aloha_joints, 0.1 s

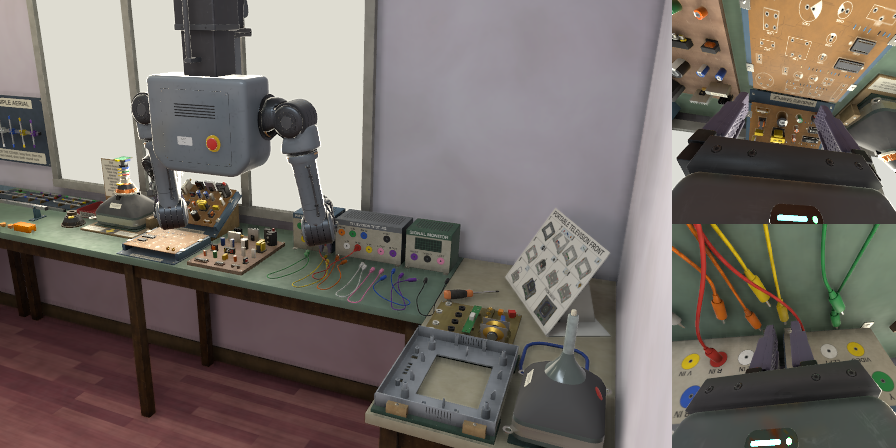R joints 1 11 -22 92 -10 -67 28, 487 -148 46, 39 4 -92, -12 99 0, 21. L joints -5 -10 33 124 53 -100 -87, 337 439 184, 39 -1 -92, 2 100 0, 94. Torso joints 528. Base. Camera -1500 -1006 887, 87 36 -33, 38 -92 0
[-0.085, -0.172, 0.582, 2.168, 0.917, -1.744, -1.518, 1.00, 0.025, 0.196, -0.390, 1.608, -0.177, -1.166, 0.484, 0.23, 0.528, 0.000, 0.000, 0.000]

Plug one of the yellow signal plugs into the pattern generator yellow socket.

[-0.085, -0.172, 0.582, 2.168, 0.917, -1.745, -1.518, 1.00, 0.034, 0.202, -0.414, 1.548, -0.152, -1.110, 0.482, 0.23, 0.528, 0.000, 0.000, 0.000]
